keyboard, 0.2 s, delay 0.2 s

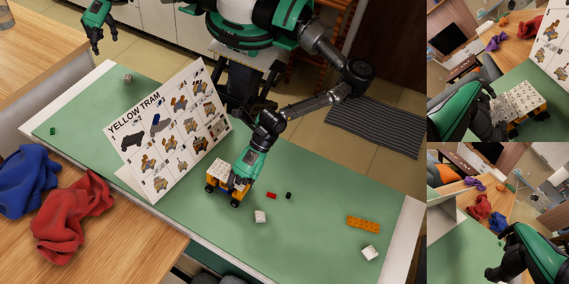R -345 682 941, 0 100 0, -52 0 -85, 47, tips 15 4 124, 15 89 125, 6 43 74, -10 40 66, -21 39 59. L 77 904 575, -8 99 9, 56 -3 83, 36, tips 16 -12 113, 16 -81 113, 6 -45 63, -10 -43 56, -22 -42 51. Base. Camera 1017, 0 78 62, 100 0 0

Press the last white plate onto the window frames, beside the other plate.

R> x1 L> d1 f1 w2 x15
